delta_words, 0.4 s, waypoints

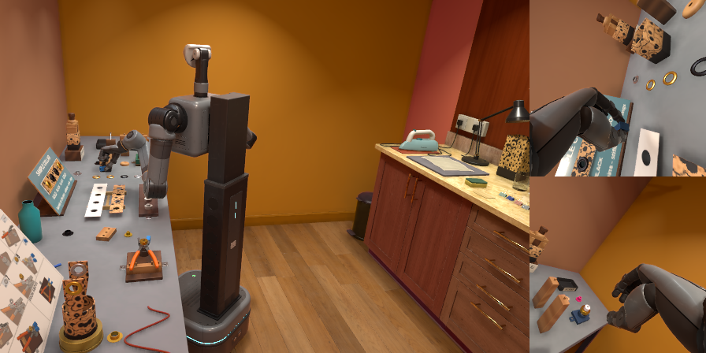R -498 500 2370, -46 82 35, -64 -58 51, 26, tips 16 25 124, 25 68 124, 6 68 124, -13 40 66. L -733 697 1850, -37 88 -30, 86 20 -47, 1, tips 16 -34 123, 25 -59 125, 6 -45 66, -13 -42 58. Base. Camera 809, 3 34 94, 100 -9 0

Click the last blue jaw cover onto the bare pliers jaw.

R near 1 close 1t500500500i500499500m500500500r500500499 L near 1 close 1t502494499i499505498m500500500r500500500 B495499632
